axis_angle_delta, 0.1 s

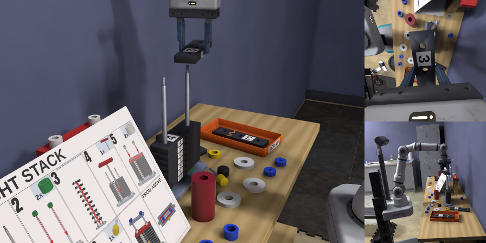R 514 -138 1169, 0 0 -100, 100 -6 0, 50. Camera 347 801 1378, 19 -90 -39, -98 -21 0

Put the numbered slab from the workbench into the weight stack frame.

position: 2.5 3.9 0.6; rotation: 0.00 0.00 -1.00 8.5; gripper: 4.0
